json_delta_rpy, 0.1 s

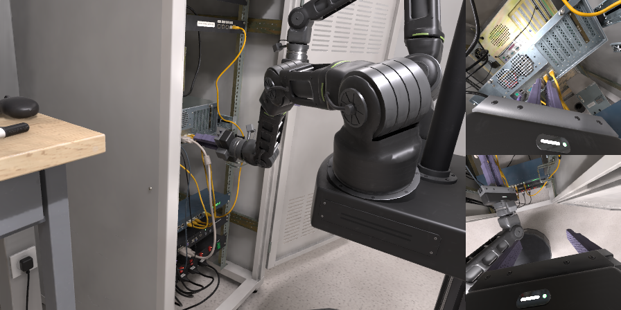R 427 -300 888, 0 0 -100, 0 -100 0, 110. L 691 -172 734, 100 1 -4, -2 -59 -81, 13. Camera -50 819 1111, 49 -81 -33, -84 -54 8

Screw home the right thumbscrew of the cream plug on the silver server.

{"right": {"position": {"x": 0.1, "y": 0.0, "z": 0.0}}, "left": {"position": {"x": 0.4, "y": 1.1, "z": -0.1}}}
